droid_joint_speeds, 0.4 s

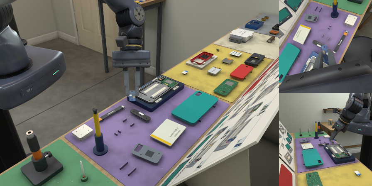R joints -29 47 101 -47 46 -48, 459 88 58, 22 -48 -85, -91 -42 1, 17. Torso joints 545. Base. Camera 713 -456 449, -33 77 -55, 92 38 -1

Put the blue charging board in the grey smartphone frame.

[0.05, -0.10, 0.31, -0.94, -0.81, -0.48, 0.89, 0.000, 0.000, 0.000, 0.000]
